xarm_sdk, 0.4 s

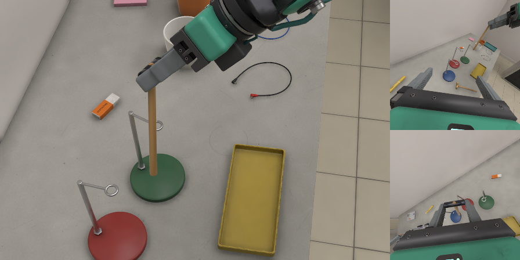R 585 -364 370, 72 5 -69, -29 -88 -37, 49. L 588 -3 313, 33 -81 -47, -90 -43 11, 110. Camera 492 119 888, 7 -60 -80, -100 -6 -4
right.set_servo_cartesian([585.1, -364.1, 369.7, -151.5, -38.4, -37.2])
right.set_gripper_position(379)
left.set_servo_cartesian([588.3, -3.4, 313.2, 167.5, -60.9, -53.5])
left.set_gripper_position(850)

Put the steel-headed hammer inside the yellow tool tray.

right.set_servo_cartesian([537.9, -400.1, 350.8, -137.9, -18.1, -49.7])
right.set_gripper_position(303)
left.set_servo_cartesian([588.3, -3.4, 313.2, 167.5, -61.0, -53.5])
